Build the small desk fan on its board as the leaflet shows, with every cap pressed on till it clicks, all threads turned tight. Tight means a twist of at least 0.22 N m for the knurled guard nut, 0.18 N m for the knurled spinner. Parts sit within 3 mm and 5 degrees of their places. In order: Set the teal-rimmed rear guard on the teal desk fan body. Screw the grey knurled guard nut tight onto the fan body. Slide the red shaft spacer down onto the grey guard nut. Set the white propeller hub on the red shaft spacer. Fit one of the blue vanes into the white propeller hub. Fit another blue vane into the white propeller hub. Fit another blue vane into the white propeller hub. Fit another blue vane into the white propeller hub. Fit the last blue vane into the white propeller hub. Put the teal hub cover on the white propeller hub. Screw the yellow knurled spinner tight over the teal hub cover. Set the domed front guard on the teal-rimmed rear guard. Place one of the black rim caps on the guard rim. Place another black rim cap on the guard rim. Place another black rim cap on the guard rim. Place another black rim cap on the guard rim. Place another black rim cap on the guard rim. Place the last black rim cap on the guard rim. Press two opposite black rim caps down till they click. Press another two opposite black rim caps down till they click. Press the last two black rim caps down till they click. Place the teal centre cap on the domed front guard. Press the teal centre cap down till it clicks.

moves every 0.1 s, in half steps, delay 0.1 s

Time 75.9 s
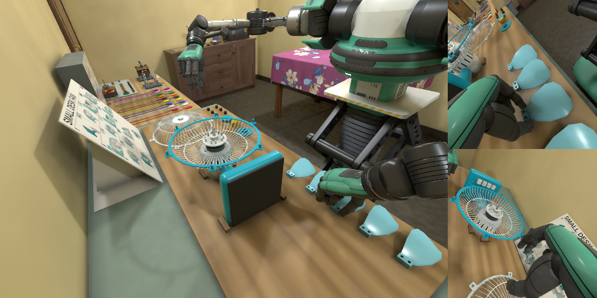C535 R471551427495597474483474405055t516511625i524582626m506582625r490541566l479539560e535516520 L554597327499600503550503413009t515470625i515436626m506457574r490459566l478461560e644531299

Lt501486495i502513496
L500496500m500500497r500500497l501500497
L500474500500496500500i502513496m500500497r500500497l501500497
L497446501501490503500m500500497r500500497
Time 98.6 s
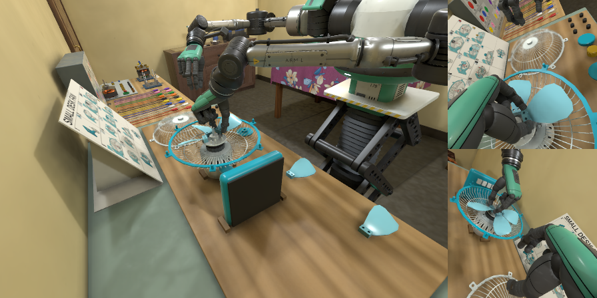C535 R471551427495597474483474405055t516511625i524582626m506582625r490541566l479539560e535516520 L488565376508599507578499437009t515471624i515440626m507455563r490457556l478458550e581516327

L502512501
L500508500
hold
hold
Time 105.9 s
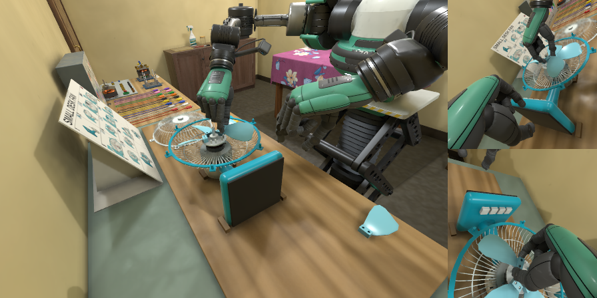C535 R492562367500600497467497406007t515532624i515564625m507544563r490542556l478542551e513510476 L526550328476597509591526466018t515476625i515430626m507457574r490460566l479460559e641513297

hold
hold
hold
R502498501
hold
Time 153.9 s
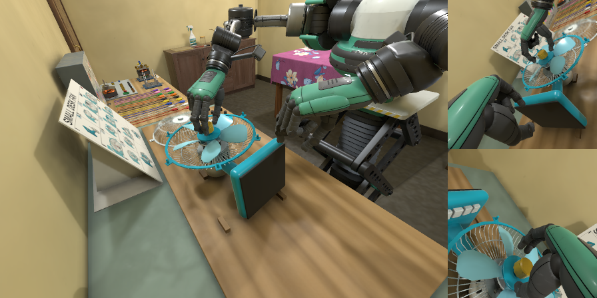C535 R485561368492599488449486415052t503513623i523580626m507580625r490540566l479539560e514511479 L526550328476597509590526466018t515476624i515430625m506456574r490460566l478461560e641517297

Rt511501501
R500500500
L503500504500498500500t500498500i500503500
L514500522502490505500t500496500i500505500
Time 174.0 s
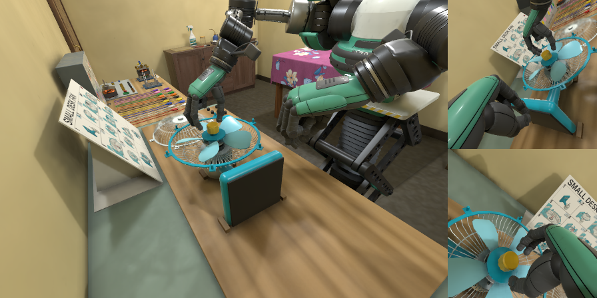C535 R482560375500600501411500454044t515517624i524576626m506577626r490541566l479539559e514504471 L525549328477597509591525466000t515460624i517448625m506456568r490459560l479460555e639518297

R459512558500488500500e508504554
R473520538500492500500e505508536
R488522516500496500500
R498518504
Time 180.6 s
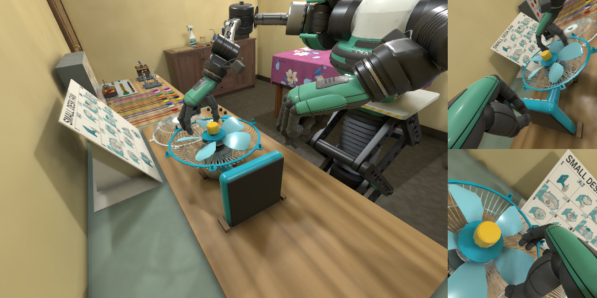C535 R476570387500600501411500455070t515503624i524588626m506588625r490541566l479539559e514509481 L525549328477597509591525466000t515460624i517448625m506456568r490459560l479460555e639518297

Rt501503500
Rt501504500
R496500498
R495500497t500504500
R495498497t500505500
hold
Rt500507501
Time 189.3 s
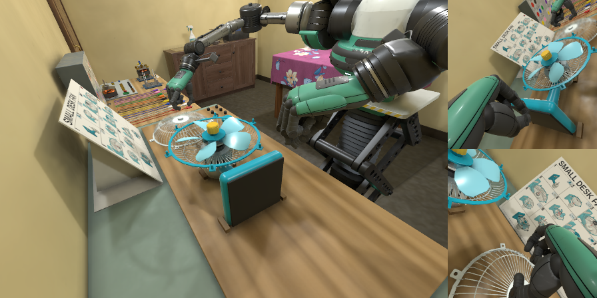C535 R453573429495600492449490414023t516520606i517573608m506544575r490540566l479539559e527511511 L524549328477597509591525466000t515460624i517448625m506456568r490459560l479460555e639517297

R463532551514470493500i500498499r500500499
R480522528508482497500t500498500i500501500m500500501r500500501
R493510510504492500500t500501500
hold
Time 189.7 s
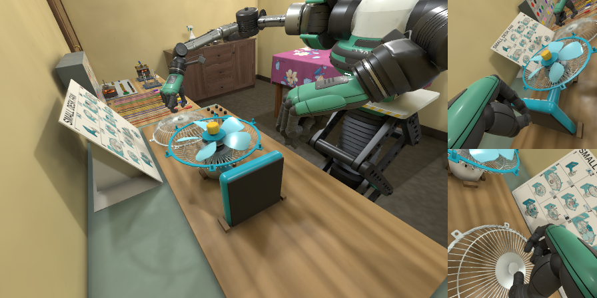C535 R447579438500600499464499407022t517520606i517571607m506544574r490540566l479539559e523514505 L524549328477597509591525466000t515460624i517448625m506456568r490459560l479460555e639517297

hold
R496522503500500500500e496500494 Li500502499
R493544506r500500499
R493552506
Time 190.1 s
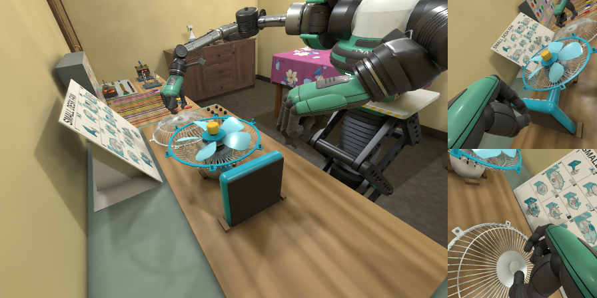C535 R447580439499600500465500406021t517522606i517572607m506544575r490540567l479539559e522514504 L525549328477597509591525466000t515460624i517448625m506456568r490459560l479460555e639517297

R496544503
R499526502500500500500
hold
hold
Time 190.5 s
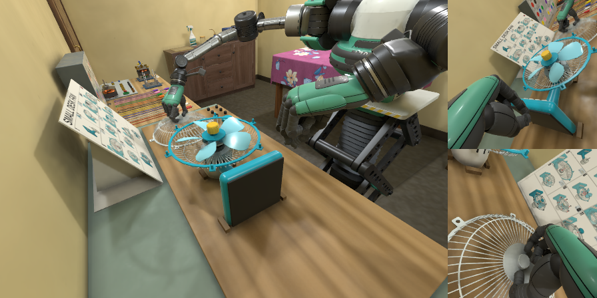C535 R446589439500600500465500406021t517522606i517572607m506544575r490540566l479539559e521517502 L524549328477597509591525466000t515460624i517448625m506456568r490459560l479460555e639518297

hold
R500502500t500503500i500498500
Rt500505500i500496500 Li500503499
Ri500496500
Ri501496501
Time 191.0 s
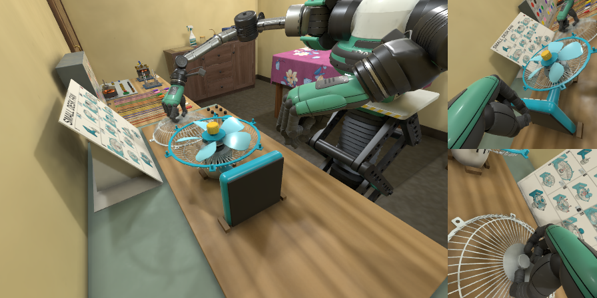C535 R446589439500600500465500406016t517525606i517569607m506544575r490540566l479539559e521517502 L524549328477597509591525466000t515460624i517448625m506456568r490459560l479460555e639518297

Ri501496501
Rt501501500i501495500
Rt501502500i500495500
Rt500503500i500495500
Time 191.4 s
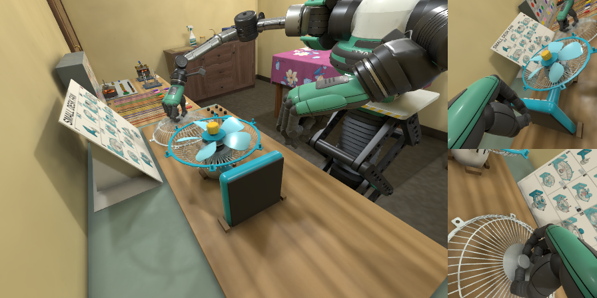C535 R446589439500600500465500406012t517527606i518565608m506544575r490540566l479539559e521517502 L525549328477597509591525466000t515460624i517448625m506456568r490459560l479460555e639518297

Rt500504500i499500500
Rt500501499i500498499m500500499
Rt500504497i501495497m500500497r500500498l500500498
Rt501507496i502491495r500500497
R500496500t501508497i502490496m500500497r500500497l501500497
R500476500t501509497m500500497r500500497
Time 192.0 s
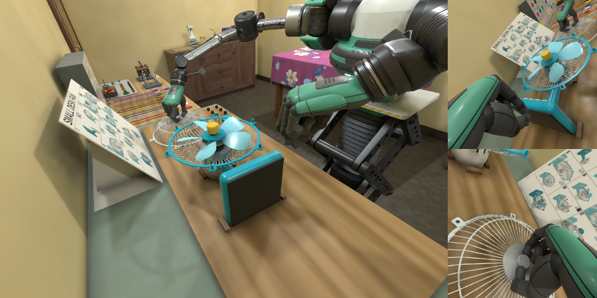C535 R446589439500600500465500406009t518529606i518564608m506544572r490540564l478539557e521517502 L524549328477597509591525466000t515460624i517448625m506456568r490459560l479460555e639518297

R500450500500498500500m500500497r500500497l501501498
R500414500m500500497r500500497l500500498
R504390497e509462513
R509376486i501490495m500500497r500501497l500500498e506454507
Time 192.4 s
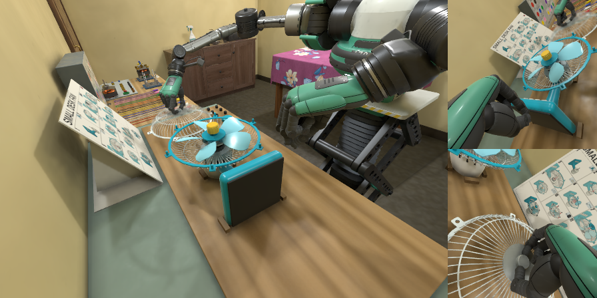C535 R446577439500600500466500406009t518529607i518563608m506544568r490540560l479540555e522514503 L524549328477597509591525466000t515460624i517448625m506456568r490459560l479460555e639518297

R518378471
R528392449m500500497r500501498l500501498
R539410430
R550434413t500509495m500501498r499501498l500501498
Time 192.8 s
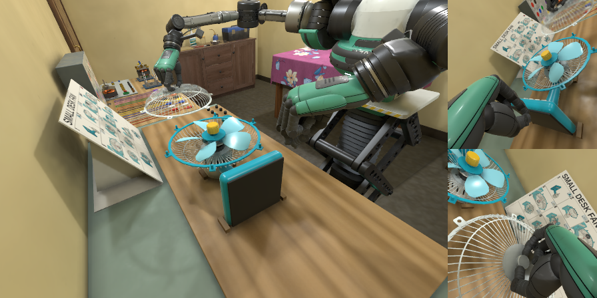C535 R450554432500600500466500406009t518529607i518563608m506544565r490541558l479540552e523506504 L525549328477597509591525466000t515460624i517448625m506456568r490459560l479460555e639517297

R557454401e492470474
R561476394e489468466
R562488392m500500499r500502499l500501500
R563494390498498499500
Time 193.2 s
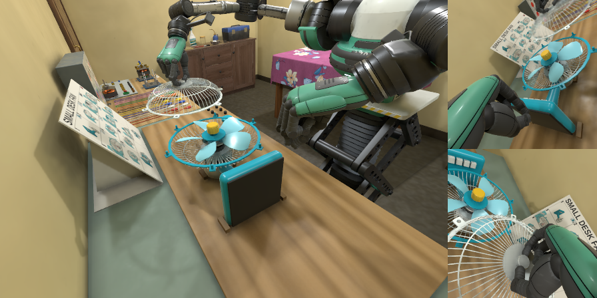C535 R462546411500600500466500406009t518529607i518563609m506545563r490542556l478541551e522500500 L524549328477597509591525466000t515460624i517448625m506456568r490459560l479460555e639518297

R564498391
R564502391e486474440
R564504391500500500500e488472432
R561512394e489478429
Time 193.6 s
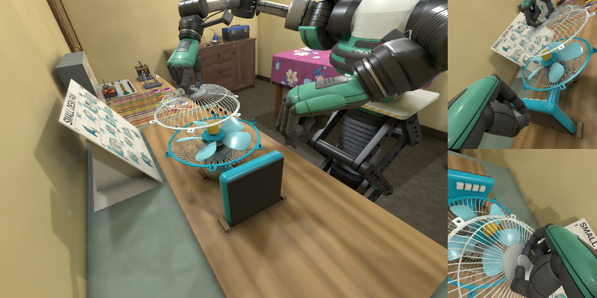C535 R475546389500600500467500406009t518529607i518563609m506545563r490543555l478542551e519496489 L524549328477597509591525466000t515460624i517448625m506456568r490459560l479460555e639518297

R557526403e491486430
R541534431
R525536461
R511524485
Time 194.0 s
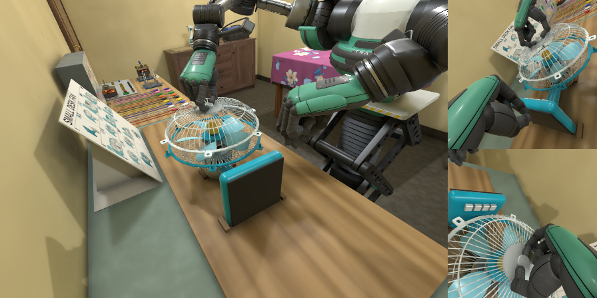C535 R485552371501600501467501406009t518529607i518563609m506545563r490543555l478542551e517492475 L524549328477597509591525466000t515460624i517448625m506456568r490459560l479460555e639518297

R504510497 Li501504499
hold
hold
R499498502499498502500
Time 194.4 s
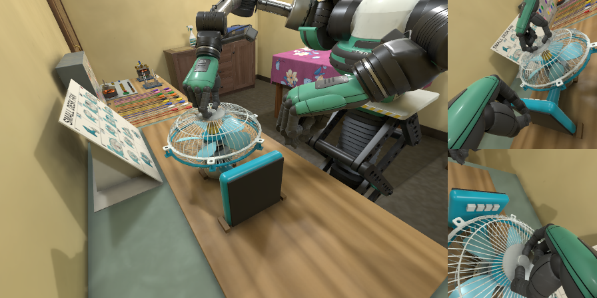C535 R486554370501600500467500406009t518529607i518563609m506545563r490543555l478542551e516493473 L524549328477597509591525466000t515460624i517448625m506456568r490459560l479460555e639518297

R497502501499496502500
R496506498499494502500 Li500503499
R498508499
R500510500
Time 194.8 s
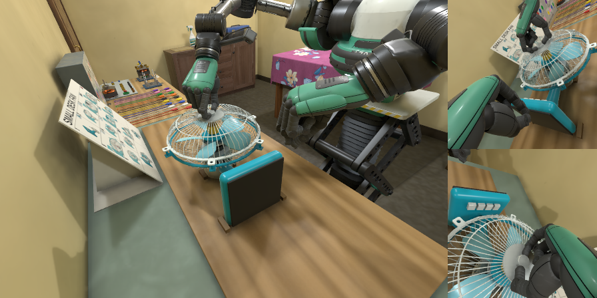C535 R485555370499600500470499405009t518529607i518563609m506545563r490543555l478542551e516494473 L524549328477597509591525466000t515460624i517448625m506456568r490459560l479460555e639518297

R500510500
R500512500
R502512501
R502510501t500508496i502489494
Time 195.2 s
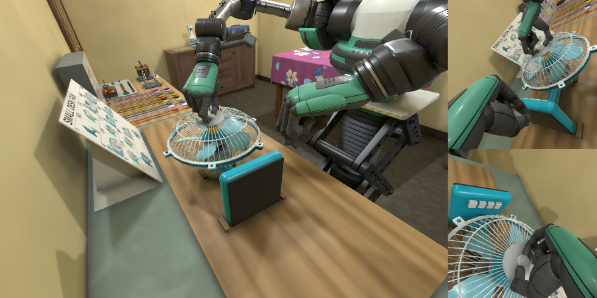C535 R485558370499600500470500405009t518530607i518563609m506545563r490543555l478542551e516495473 L524549328477597509591525466000t515460624i517448625m506456568r490459560l479460555e639518297

R500506500 Li501503499
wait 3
Rt500505497i502493496
R500498500t500501499i500498499
Rt500499500i500501500
Rt500498500i500502500
Rt500497500i500502500
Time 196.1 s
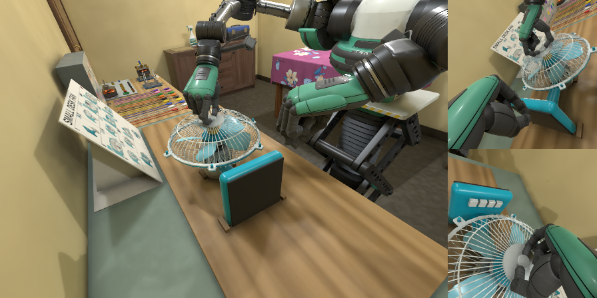C535 R485559370499600500470500405011t518528607i518564609m506545563r490543555l478542551e515496473 L524549328477597509591525466000t515460624i517448625m506456568r490459560l479460555e639518297

Rt499497500i499503500
Rt499494500i499506499m500499503r500499502l500499501
R502494501t499497500m500499506r500496504l501498505
R502480501m500500506r500499505l500499503
R502466501m500500506r500499503l501499505
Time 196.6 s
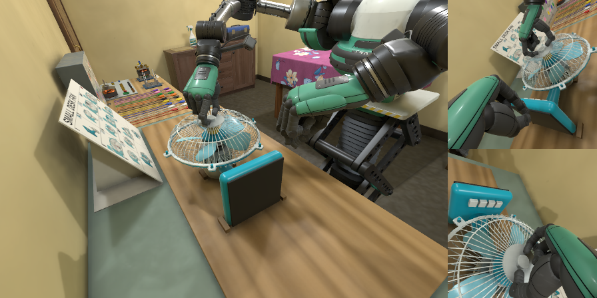C535 R485558370499600500470500405019t517523607i517570608m506544566r490542558l478541553e515496473 L524549328477597509591525466000t515460624i517448625m506456568r490459560l479460555e639518297

R499460502m500500505r500501504l501499504
R499468502m500500504r500500504
R500482500l500499502
R500494500498500499500r500500502e502494501
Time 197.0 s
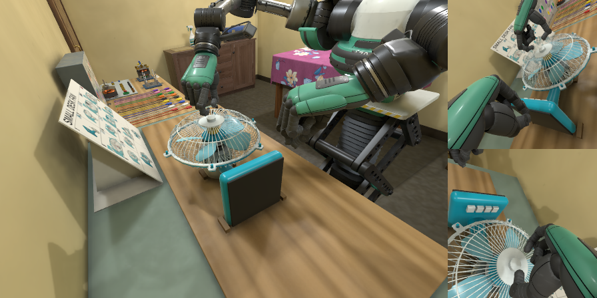C535 R485552370499600499470499405019t517523607i517571608m506544572r490541562l479540558e516494474 L525549328477597509591525466000t515460624i517448625m506456568r490459560l479460555e639518297

Rm500500501r500500502l500500501
hold
Ri500500501r500499501
Rt501497506i500505508m500500507
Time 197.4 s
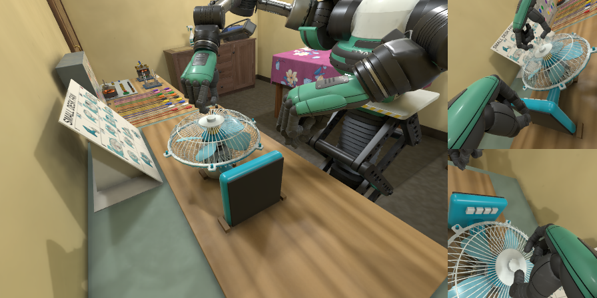C535 R485551370500600499470499405019t517523607i517571608m506544574r490541566l478539559e516493474 L524549328477597509591525466000t515460624i517448625m506456568r490459560l479460555e639518297

Rt501486515i501517516m499505526
Rt501474516i503528515m498530544
Rt498470509i504527506m500555541
Rt498479502i506515501m501551523
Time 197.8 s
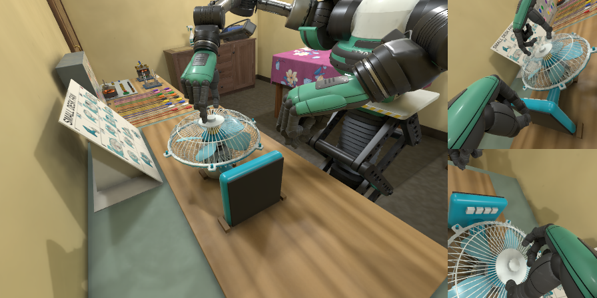C535 R485551370500600499470499405046t518509621i518591624m505550603r490540566l478539559e516493474 L524549328477597509591525466000t515460624i517448625m506456568r490459560l479460555e639518297

Rt498490499i504506499m501534505
Ri503502500m501515499
hold
Rm500502500
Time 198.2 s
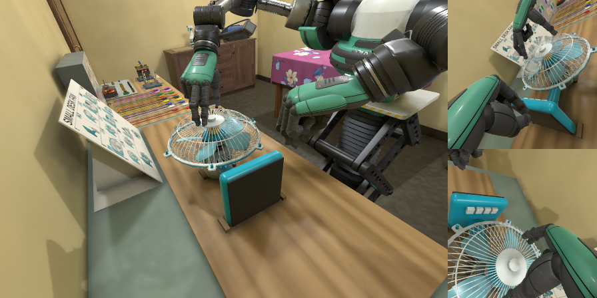C535 R485551370500600499470499405096t515488623i524607624m506605625r490540566l478539559e516493474 L524549328477597509591525466000t515460624i517448625m506456568r490459560l479460555e639518297

R500490504500502500500t500509501i500491501m500494500
R500472513500504500500t500515501i500488501m500488500
R499470539500508500500t500515500i500488500m500488500
R498490581499512502500t499512500i500488500m500487500
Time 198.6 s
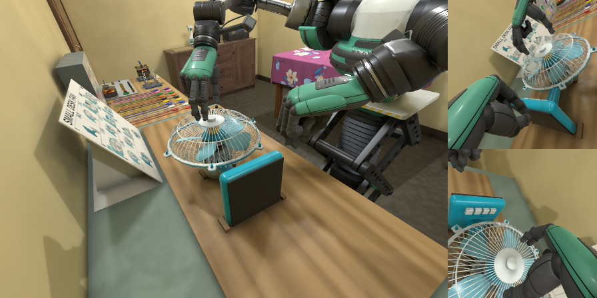C535 R485548372500600499468499405081t516500624i524596625m506598625r490540566l478539559e517492475 L524549328477597509591525466000t515460624i517448625m506456568r490459560l479460555e639518297

R498516614500516500500t499512500i500487500m500488500e524504604
R496536626500516500500t500514500i500487500m500488500
R497546624500514500500t500513500i500488500m500488500
R498552623500514500500t500510500i500488500m500488500
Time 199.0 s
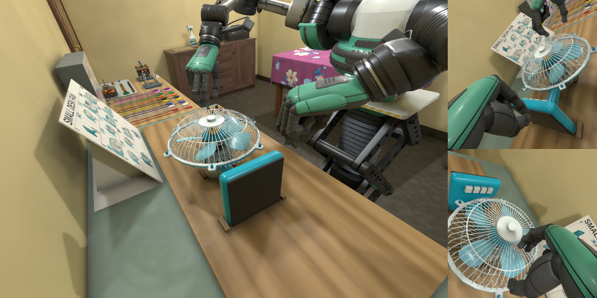C535 R484552394499600498458498409050t515516624i524580625m506582625r490540566l478539559e521494494 L524549328477597509591525466000t515460624i517448625m506456568r490459560l479460555e639518297

R499554621500512500500t500509500i500488500m500488500
R498556623501512498500t500508500i500495500m500489500
R496554622501512498500t500502500i500495500m500495500
R496554622500514500500t500503500m500496500
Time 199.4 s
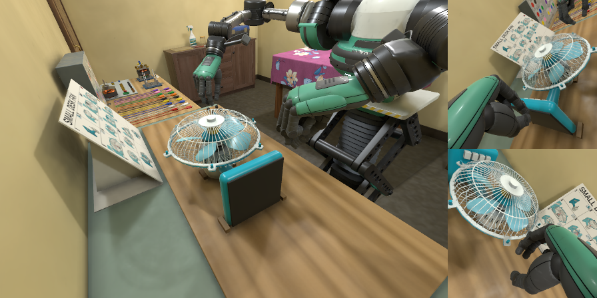C535 R484561416498600497451497413028t515526624i524568625m506569625r490540566l478539559e531505515 L524549328477597509591525466000t515460624i517448625m506456568r490459560l479460555e639518297

R498554623500514500500t500502499
R498556623500512500500t500501500m500499500
R499556621502512501500t500503500i500498500m500499500
R498558618503512499500t501508499i499495499m500496499r500500498l501500498
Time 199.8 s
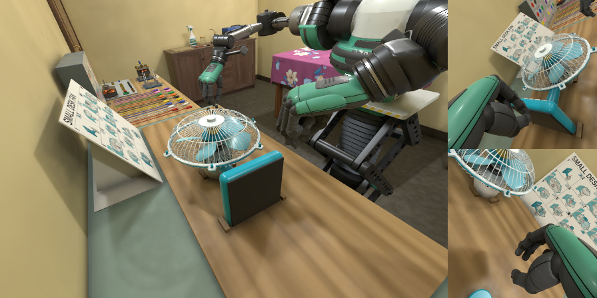C535 R483574444498600497442496419022t515528624i524565625m506565625r490540566l478539559e548518530 L525549328477597509591525466000t515460624i517448625m506456568r490459560l479460555e639518297

R497556605501512498500t500500501i500501500m501500500r500501500l501500500e570540526
R498552579500510500500t500498500i500502500m500501500r500500501e553526518
R499540548500508500500r500500501l500500501e529510509
R501520522t500498500
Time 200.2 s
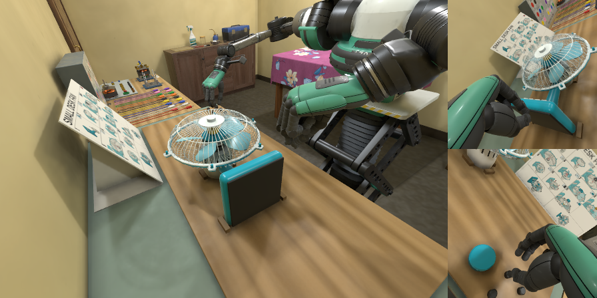C535 R483584462498600497436496423019t515530624i524564625m507564625r490540566l479539559e562526536 L525549328477597509591525466000t515460624i517448625m506456568r490459560l479460555e639518297

hold
hold
R496524500e489484499
R493548501e478476496
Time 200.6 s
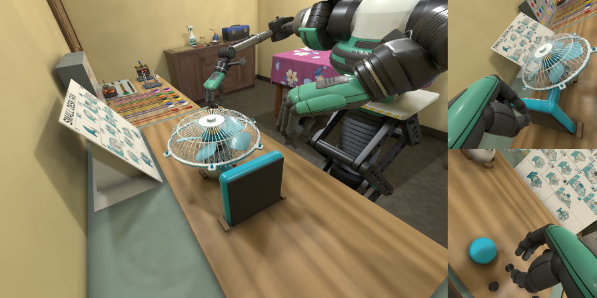C535 R483587465498600497435496424022t515528624i524565625m506565625r490540566l479539559e564526536 L525549328477597509591525466000t515460624i517448625m506456568r490459560l479460555e639518297

R493558501e473482492
R496550498e478486494
R498528499
hold
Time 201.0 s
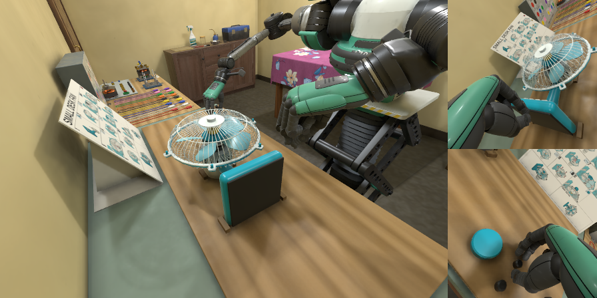C535 R481597465498600497435496424022t515528624i524565625m506565625r490540566l479539559e559522535 L524549328477597509591525466000t515460624i517448625m506456568r490459560l479460555e639518297

hold
hold
R502500501t501502500i500498500m500498500
R504496502t501504500i500496500m500496500
Rt501504500i500496500m500496500
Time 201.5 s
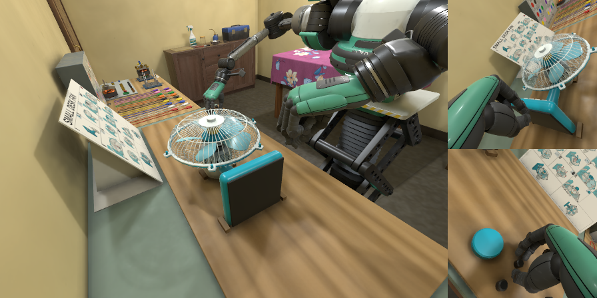C535 R482597465498600497435497424020t514529624i524565625m506565625r490540566l479539559e559522535 L525549328477597509591525466000t515460624i517448625m506456568r490459560l479460555e639518297

Rt500504500i500495500m500495500
Rt500503500i500495500m500495500
Rt500503500i500495500m500495500
R500498500t500499500i500495500m500501500
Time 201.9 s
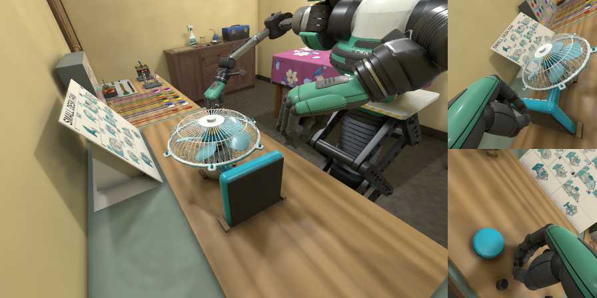C535 R482597465498600497435497424010t515533624i524559625m506559625r490540566l479539559e559522535 L525549328477597509591525466000t515460624i517448625m506456568r490459560l479460555e639518297

Ri500495500m500501500
Rt500504499i500499499m500497499
Rt501510497i499499498m500494498r500500497l500500498
Rt501508498i499500499m500496499
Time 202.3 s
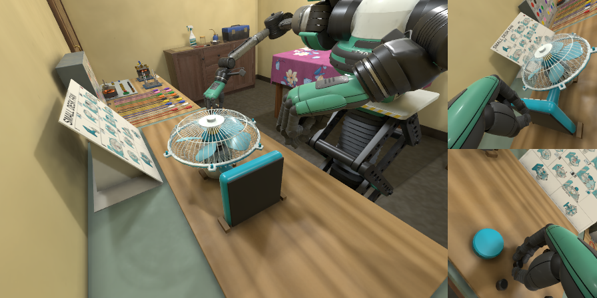C535 R482597465498600497435496424010t515532624i524555626m506559626r490540566l479539559e559522535 L524549328477597509591525466000t515460624i517448625m506456568r490459560l479460555e639518297

Rr500500497l501500497
Rt500507498i499497499m500496498r500500497 Li500502499
Rt500508498m500495498r500500497l501501498
Rr500500497l500500498
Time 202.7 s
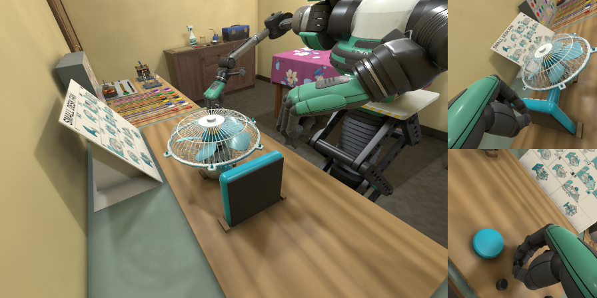C535 R482597465498600497435496424008t516534624i523557625m506558626r490540562l479539556e559522535 L524549328477597509591525466000t515460624i517448625m506456568r490459560l479460555e639518297

R501498498r500500497l500500498
R498484490l500500498
R493466477r500501498l500501498
R482450445502502501500
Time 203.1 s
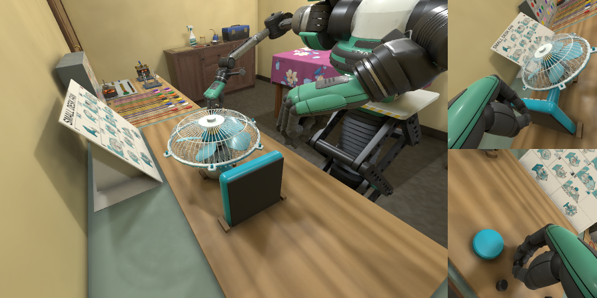C535 R482596465498600497435497424007t515534624i523556625m507558626r490540559l479540554e559522535 L524549328477597509591525466000t515460624i517448625m506456568r490459560l479460555e639518297

R472446414502504501500
R464444393500504500500i500497499r499501498l500501498
R463446386499504502500
R463448386499504502500
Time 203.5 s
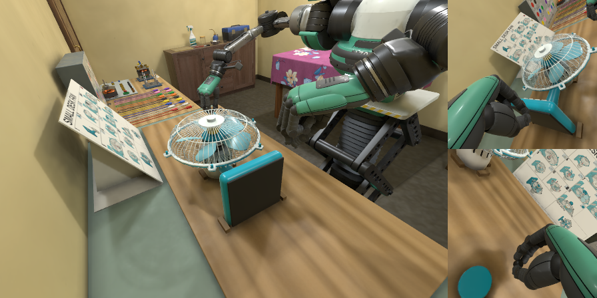C535 R477585449498600498433497426007t515534624i523556625m507558626r490541557l479541552e548518530 L525549328477597509591525466000t515460624i517448625m506456568r490459560l479460555e639518297

R465452386499504502500m499494497r500502499 Li500503499
R463450386500506500500e421460419
R464450384500506500500t500509497e429458411
R464450384499504502500t500510497i499496499e438460407 Li501503499
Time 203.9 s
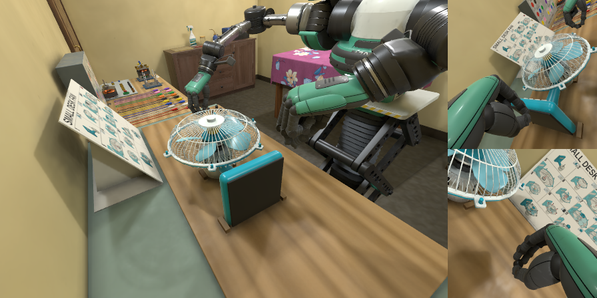C535 R470577429498600498431497427007t515535624i524556625m506558625r490543556l478541551e530512515 L524549328477597509591525466000t515460624i517448625m506456568r490459560l479460555e639518297

R466454385499504502500t500511497m500494497
R463454386499504502500
R465458386499506502500
R472474405
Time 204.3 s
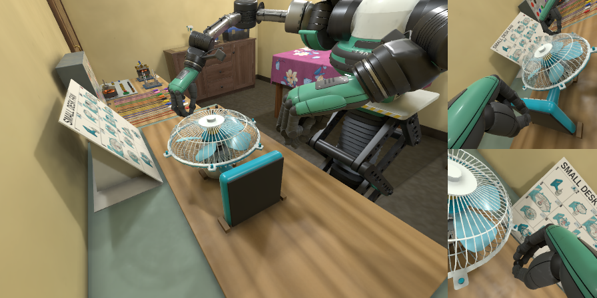C535 R461566402498600498429497430007t516535624i524556625m506558625r490543556l478541551e519505494 L524549328477597509591525466000t515460624i517448625m506456568r490459560l479460555e639518297

R478488428499504502500
R487498463
hold
R499500502
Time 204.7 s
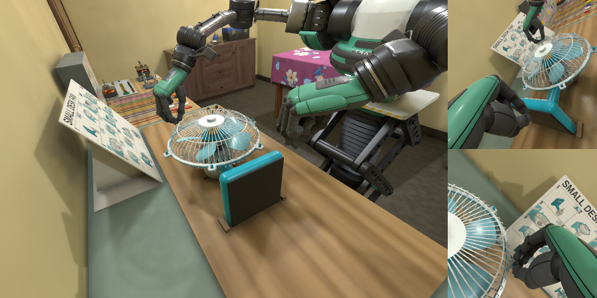C535 R457562386497600498427497432007t516535624i524556625m506558625r490543556l478541551e514504479 L524549328477597509591525466000t515460624i517448625m506456568r490459560l479460555e639518297

hold
hold
R500504500498500499500
R499508502496500498500e502498505
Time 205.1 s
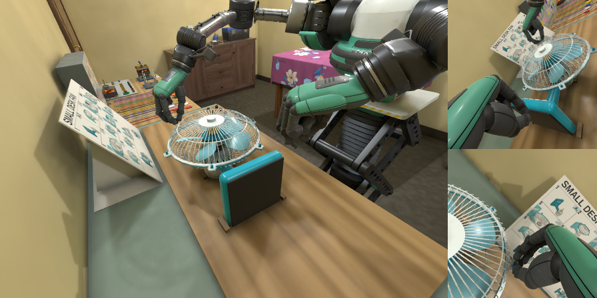C535 R457562386497600498427496432007t516535624i524556625m506558625r490543556l478541551e514504479 L525549328477597509591525466000t515460624i517448625m506456568r490459560l479460555e639518297

R498510504
R499510502
R500512500
R500512500
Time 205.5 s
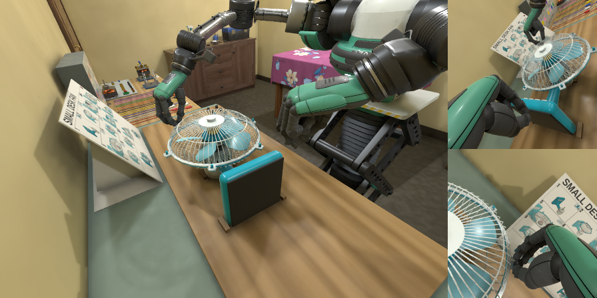C535 R456564387498600496427496432007t516535624i524556625m506558625r490543556l478541551e514504479 L524549328477597509591525466000t515460624i517448625m506456568r490459560l479460555e639518297

R500510500
hold
R501502503
hold
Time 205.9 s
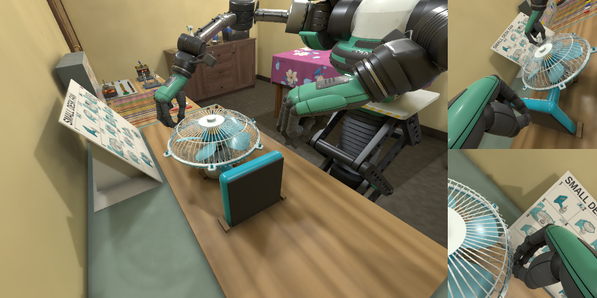C535 R456566386498600496427496432006t516535624i524556625m506558625r490543556l478541551e514504479 L525549328477597509591525466000t515460624i517448625m506456568r490459560l479460555e639518297

Li500504499
R500500500t500505498i499498499m500496498
R500498500t500501500i500499500m500499500
Rt500499500i500501500m500501500
